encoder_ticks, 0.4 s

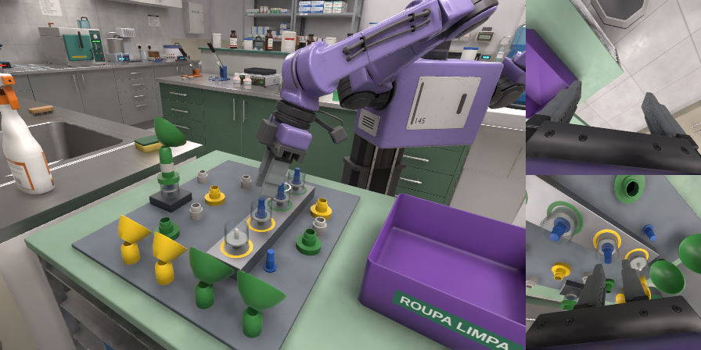R joints 132 -17 -65 114 68 -58 23, 368 -561 128, 1 -32 -95, 100 5 0, 28. L joints 152 13 56 91 1 -100 86, 423 18 282, 0 0 -100, 0 100 0, 94. Torso joints 732. Base. Camera 810 -666 371, -88 19 -44, 20 98 4
3547,1855,1306,3342,2819,1393,2313,28,3776,2191,2691,3083,2058,905,3030,94,732,0,0,2048

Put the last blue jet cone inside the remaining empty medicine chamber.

3510,1934,1298,3174,2822,1203,2637,28,3777,2192,2691,3084,2057,906,3030,94,732,0,0,2048
